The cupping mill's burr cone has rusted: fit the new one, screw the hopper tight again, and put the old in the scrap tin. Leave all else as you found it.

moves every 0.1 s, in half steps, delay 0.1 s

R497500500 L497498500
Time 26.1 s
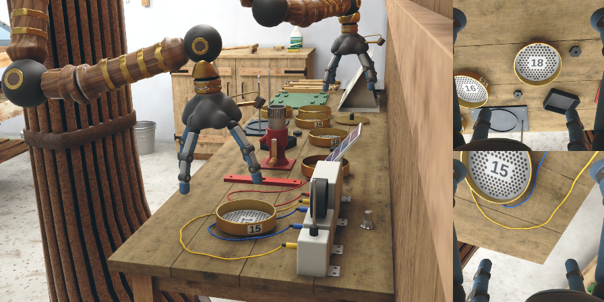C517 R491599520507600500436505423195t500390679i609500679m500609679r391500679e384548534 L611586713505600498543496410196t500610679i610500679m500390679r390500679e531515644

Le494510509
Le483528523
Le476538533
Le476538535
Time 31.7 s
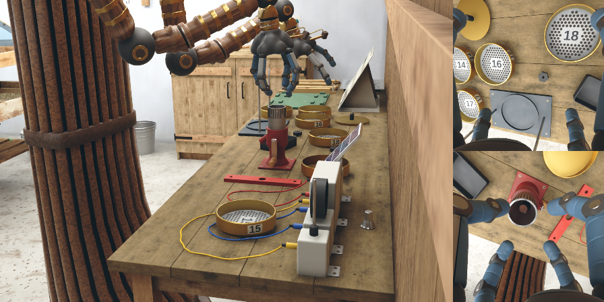C517 R539576652508600504439508421076t500452679i547500679m500547679r453500679e436535624 L578584733540590516542498409196t500610679i610500679m500390679r390500679e459556684

R503516514493500513500
R497510503496500507500
hold
R496498499500500500500
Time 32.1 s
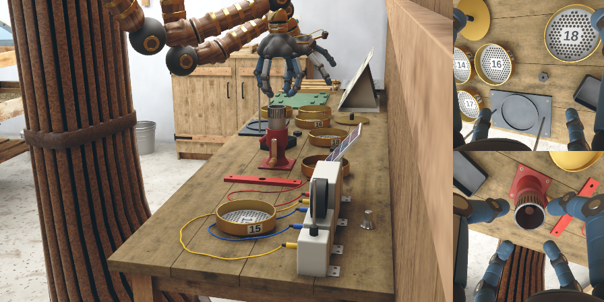C517 R539579654500600500439500421076t500452679i547500679m500547679r453500679e440531627 L578583732540590516542498409196t500610679i610500679m500390679r390500679e459556684

hold
hold
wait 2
R496498499 L496496499
R494498497
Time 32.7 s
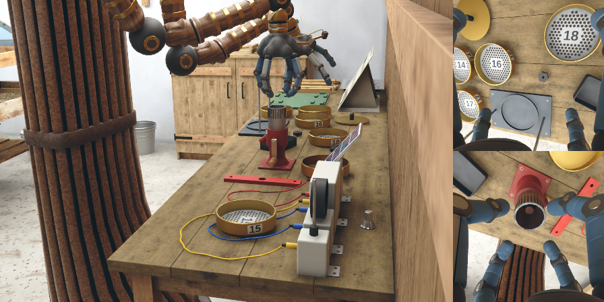C517 R539579654500600500439500421076t500452679i547500679m500547679r453500679e440531627 L578583732540590516542498409196t500610679i610500679m500390679r390500679e459556684

L496496499
hold
hold
hold
R496508499t500502500i498500500m500498500r502500500
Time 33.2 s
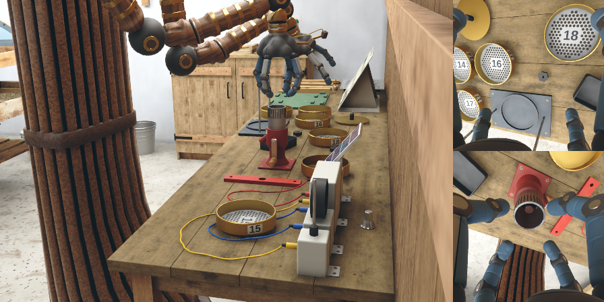C517 R539579654500600500439500421076t500452679i547500679m500547679r453500679e440532627 L578583732540590516542498409196t500610679i610500679m500390679r390500679e459556684

R492518497t500507498i491500498m500491498r509500498
R490532496t500502499i498500499m500498499r503500499
R490544496t500507498i491500497m500491497r509500497
R493546496t500498501i503500501m500503501r497500501
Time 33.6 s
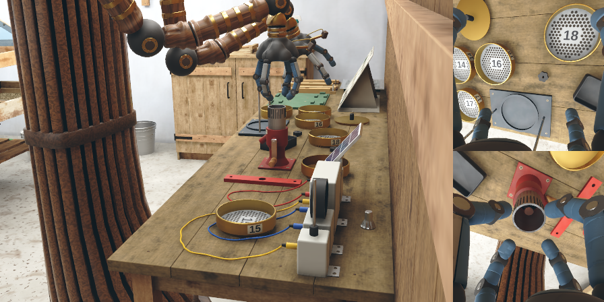C517 R538585653500600500439500421067t500456678i543500678m500543678r458500678e438534625 L578583732540590516542498409196t500610679i610500679m500390679r390500679e459556684

R496540499
R497532500
R497524500
R496512499
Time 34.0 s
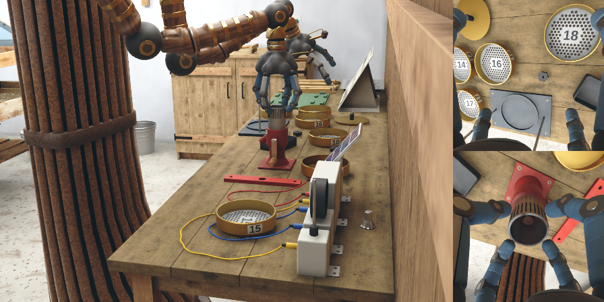C517 R538593653500600500439500421070t500455679i544500678m500544678r456500679e438534624 L578583732540590516542498409196t500610679i610500679m500390679r390500679e459556684

hold
hold
hold
hold
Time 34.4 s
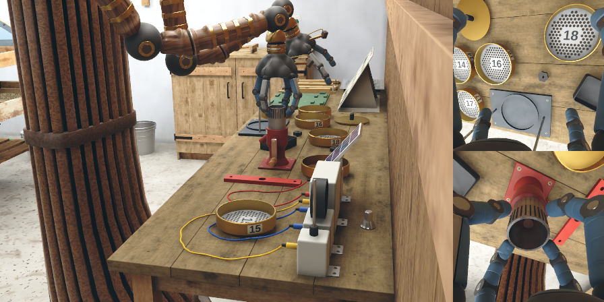C517 R537595653500600500439500421070t500455679i545500678m500545678r455500679e438535623 L578583732540590516542498409196t500610679i610500679m500390679r390500679e459556684

Rt500505500i495500500m500495500r505500500
Rt500511500i490500500m500490500r511500500
Rt500508500i492500500m500492500r508500500
Rt500505498i492500497m500492497r508500497
Rt500511494i483500492m500484492r517500492
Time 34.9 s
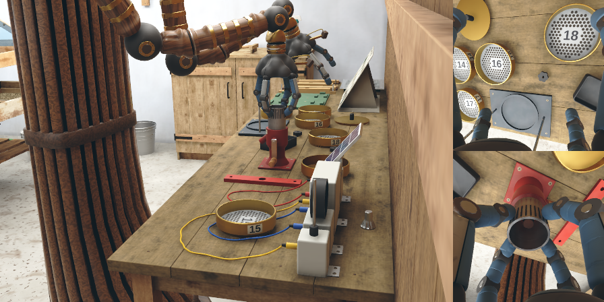C517 R538595653500600500439500421056t500462679i538500679m500538679r462500679e438535623 L578583732540590516542498409196t500610679i610500679m500390679r390500679e459556684

Rt500519491i473500487m500474487r527500487
R497496500500476500500t500519491i473500487m500474487r527500486
R497494500500436500500
R497494500500410500500i474497488m502474488
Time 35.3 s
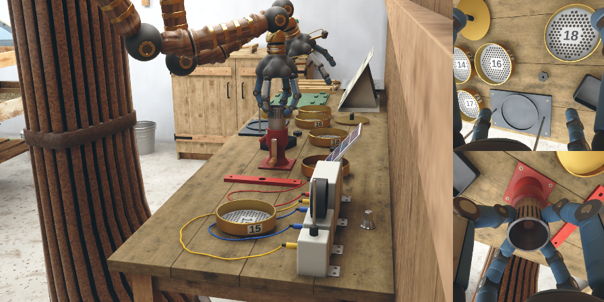C517 R538595653500600500451500413052t500464677i536503677m497536677r464498677e438535623 L578583732540590516542498409196t500610679i610500679m500390679r390500679e459556684

R496494499500402500500i474494488m505475488r527505487
R496494499500400500500m506474488
R496494499500400500500
R499494499500400500500
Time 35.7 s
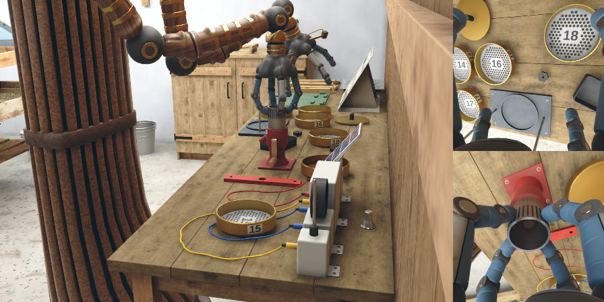C517 R537595653500600499534499406052t500464677i537501678m500536677r465499677e440537616 L578583732540590516542498409196t500610679i610500679m500390679r390500679e459556684

R499494499501402501500i473496486m502474487r525503487e514498489
R497494500501402501500
R497494500500402500500
R497494500500402500500
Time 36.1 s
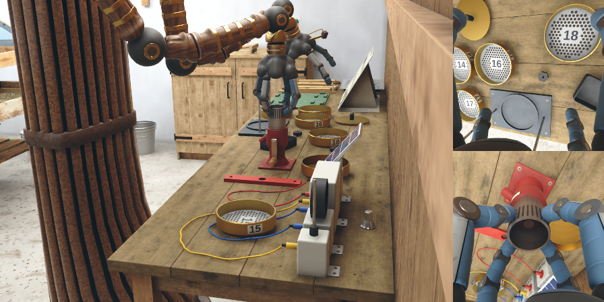C517 R538595653500600500585500447052t500464677i537501678m500536677r465499677e441538613 L578583732540590516542498409196t500610679i610500679m500390679r390500679e459556684

R497494500500402500500
R497494500500402500500
R497494500500402500500
R497494500500402500500i473495486m503474487
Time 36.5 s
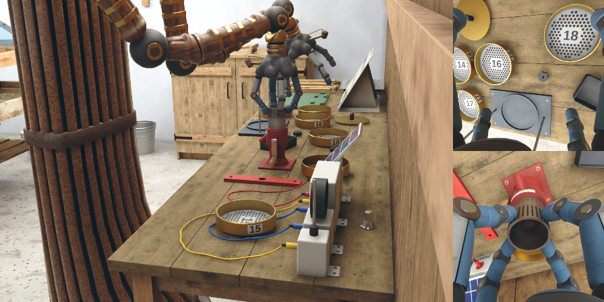C517 R538595653500600500595500530052t500464677i537501678m500536677r465499677e444538608 L578583732540590516542498409196t500610679i610500679m500390679r390500679e459556684

R496494499500402500500
R494494500500402500500e511496491
R494494500500402500500
R494494500499400499500
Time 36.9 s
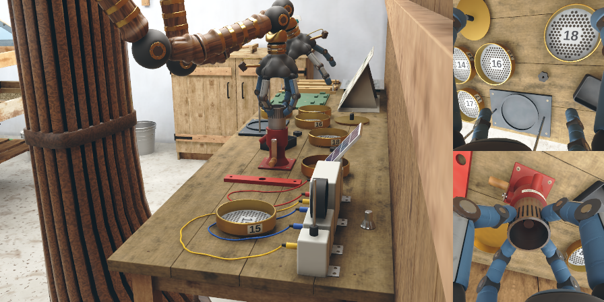C517 R538595653500600500556500583052t500464677i537501678m500536677r465500677e445538605 L578583732540590516542498409196t500610679i610500679m500390679r390500679e459556684

R494494500499400499500
R496494499500402500500
R496494499500402500500
R496494499500402500500
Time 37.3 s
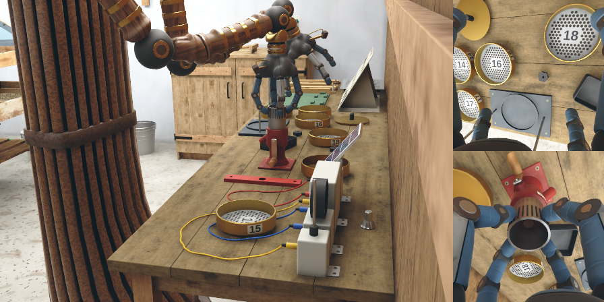C517 R538595653500600500473500596052t500464677i537501678m500536677r465499677e448538600 L578583732540590516542498409196t500610679i610500679m500390679r390500679e459556684

R496494499500402500500i472494486r525504487
R494494497501402499500e508496489
R494494497501402499500
R496494499500426500500
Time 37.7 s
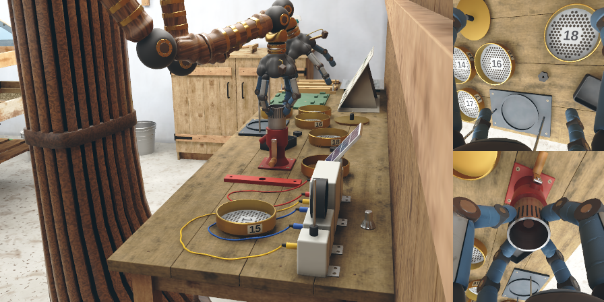C517 R538595653500600500419500559052t500464678i537500678m500536677r465500677e450538598 L578583732540590516542498409196t500610679i610500679m500390679r390500679e459556684

R497494497500466500500
hold
hold
R497494497501500499500t500513494i479496490m502481491r519503491
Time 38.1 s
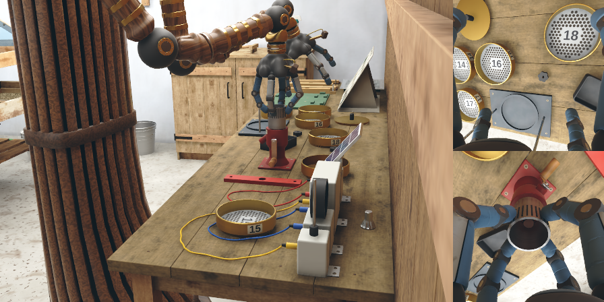C517 R538595654500600500407500537052t500464678i537500678m500536677r465500677e451537596 L578583732540590516542498409196t500610679i610500679m500390679r390500679e459556684

R496494499501498499500t500505498i492498497m501493497r507501497
R497494500500500500500t500499500i501500500m500501500r499500500
R499494499500506500500t500499500r499500500
R499496499500516500500t500499500i501500500m500502500r498500500
